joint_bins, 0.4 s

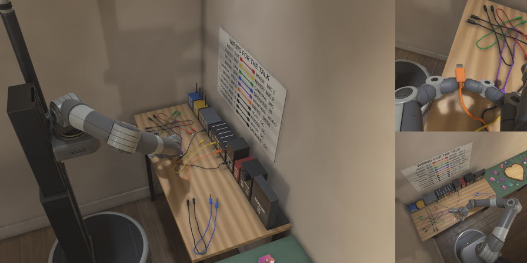R joints 66 77 48 116 -34 38 -36, 448 48 79, -5 72 -69, 97 19 13, 9, tips 0 -18 158, 30 110 168, 0 15 160, -30 107 170. Torso joints 917. Base. Camera 156 -1349 1382, 26 72 -64, 94 -35 -1

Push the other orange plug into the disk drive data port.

195 123 122 151 145 88 150 0 128 128 128 128 122 131 128 128 128 128 121 132 129 128 128 128
